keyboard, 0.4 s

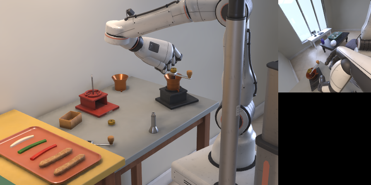R 75 620 1732, 11 67 73, 97 9 -23, 28, tips 22 30 160, 24 97 156, 9 62 105, -14 57 94, -30 56 85. Camera 866, -1 40 92, 100 3 0

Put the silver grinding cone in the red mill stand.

> a16 f13 s47 k8 q5 l1 x6 thumb 1 4 -2 index 0 -1 -1
